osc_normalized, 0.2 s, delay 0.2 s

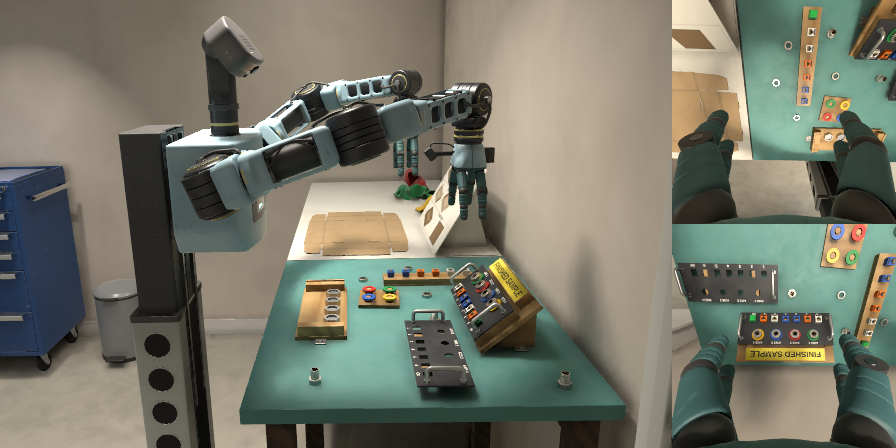R 566 -68 276, 0 0 -100, 0 100 0, 112, tips 19 -66 131, 19 66 131, -19 66 131, -19 -66 131. L 477 283 303, 0 0 -100, 0 -100 0, 112, tips 19 66 131, 19 -66 131, -19 -66 131, -19 66 131. Base. Camera 303 -1249 561, -1 97 -26, 100 0 -3

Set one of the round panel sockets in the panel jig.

[0.000, 0.001, 0.001, 0.000, 0.000, 0.000, -1.00, 0.000, 0.000, 0.000, 0.000, 0.000, 0.000, 0.000, 0.000, 0.000, 0.000, 0.000, 0.000, -0.001, 0.000, 0.001, 0.000, 0.000, 0.000, -1.00, 0.000, 0.000, 0.000, 0.000, 0.000, 0.000, 0.000, 0.000, 0.000, 0.000, 0.000, 0.000, 0.081, 0.045, -0.009]
